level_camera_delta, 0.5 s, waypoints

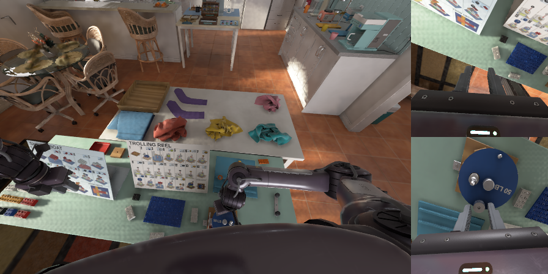R 90 707 139, 0 100 1, -96 0 -30, 31. L -490 530 171, 0 100 0, 98 0 19, 31. Base. Camera 853, 0 79 61, 100 0 0

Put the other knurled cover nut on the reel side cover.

R511464521500460499503 L499500501500501501500 B500500500
